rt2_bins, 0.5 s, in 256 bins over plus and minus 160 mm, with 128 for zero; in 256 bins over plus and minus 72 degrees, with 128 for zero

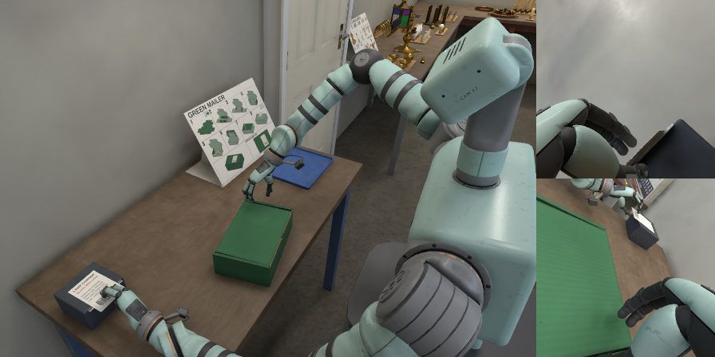R 542 -160 120, 0 1 -100, 55 83 1, 43, tips 13 12 105, 18 66 106, 4 67 106. L 681 301 77, 90 2 -43, -43 -1 -90, 20, tips 13 -24 104, 17 -56 105, 3 -57 105. Base. Camera 105 578 804, 39 -71 -58, -88 -48 0

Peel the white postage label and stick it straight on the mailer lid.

0 128 128 128 128 128 128 120 128 128 128 128 128 128 128 128 128 129 128 128 128 128 128 204 128 124 128 128 131 128 128 130 128 128 128 128
